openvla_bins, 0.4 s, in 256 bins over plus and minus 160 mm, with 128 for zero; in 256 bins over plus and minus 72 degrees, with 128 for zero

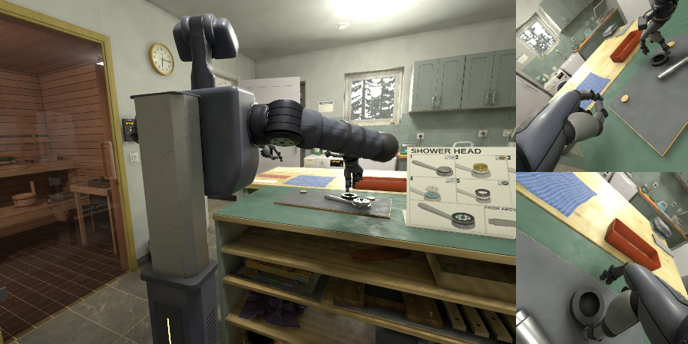R 447 75 1180, 3 99 16, 53 -15 83, 85, tips 15 -3 125, 24 97 126, 6 97 125, -10 40 66, -21 39 59. L 61 -41 1186, 19 94 29, -75 33 -57, 0, tips 33 -78 95, 29 -110 122, 5 -40 64, -10 -38 59, -22 -37 55. Base. Camera 345, -3 -99 -16

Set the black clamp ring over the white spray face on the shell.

128 149 132 128 128 128 226 128 128 128 128 128 128 128 128 128 128 128 128 128 128 128 128 128 128 128 128 128 0 128 128 128 128 128 128 128 128 128 128 128 128 128 128 128 128 128 128
